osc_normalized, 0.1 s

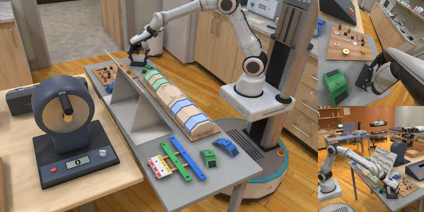R 563 -493 38, 1 0 -100, 86 -51 0, 42, tips 21 23 177, 21 110 178, 9 62 105, -14 57 94, -30 55 85. Base. Camera 1107 1013 825, -34 -73 -59, -91 41 2

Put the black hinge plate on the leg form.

[-0.003, 0.000, -0.015, 0.000, 0.000, 0.000, 0.39, 0.000, 0.000, 0.000, 0.000, 0.000, 0.000, 0.000, 0.000, 0.000, 0.000, 0.000, 0.000, 0.000, 0.000, 0.000, 0.000, 0.000, 0.000]
